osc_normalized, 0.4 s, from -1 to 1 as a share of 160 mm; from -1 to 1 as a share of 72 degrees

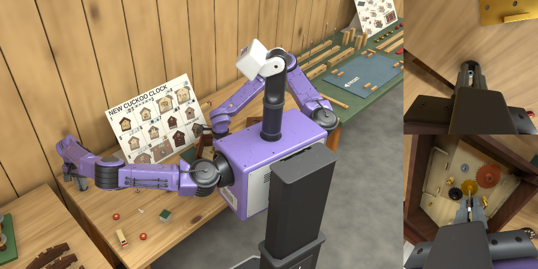R 337 17 896, 0 0 -100, -74 67 0, 11. L 527 569 868, 0 0 -100, -67 -74 0, 11. Base. Camera -691 637 2031, 68 -35 -64, -50 -87 -5

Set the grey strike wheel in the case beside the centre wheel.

[-0.001, 0.001, -0.076, 0.000, 0.000, 0.000, 0.56, -0.020, -0.055, 0.147, 0.000, 0.000, 0.000, 1.00, 0.000, 0.000, 0.000]
